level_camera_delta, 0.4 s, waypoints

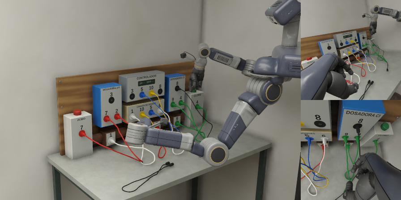R 234 472 1943, -14 89 -44, -8 43 90, 13, tips 17 27 106, 17 67 108, 6 44 74, -10 40 66, -21 39 60. L 24 526 1385, 39 74 55, 23 50 -83, 12, tips 15 -27 124, 15 -66 125, 7 -44 74, -10 -40 66, -21 -39 59. Base. Camera 769, 0 26 97, 100 -1 0

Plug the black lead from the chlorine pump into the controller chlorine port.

R501501490502484497501t500500501i500500500m500500500r500500499l499500499 L500500500t500500500i499500500m500500499r500500500l500500500 B500500500
